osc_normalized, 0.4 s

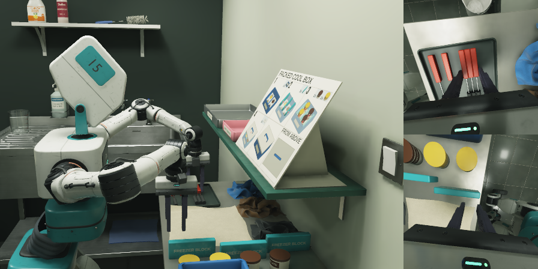R 380 -225 92, 0 0 -100, -100 4 0, 36. L 508 244 26, 4 0 -100, 100 3 4, 47. Base. Camera 280 -1344 673, 15 96 -24, 99 -15 1

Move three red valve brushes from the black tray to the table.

[0.000, 0.000, 0.000, 0.000, 0.000, 0.000, 0.44, -0.031, -0.003, 0.141, 0.000, 0.000, 0.000, 0.38, 0.000, 0.000, 0.000]
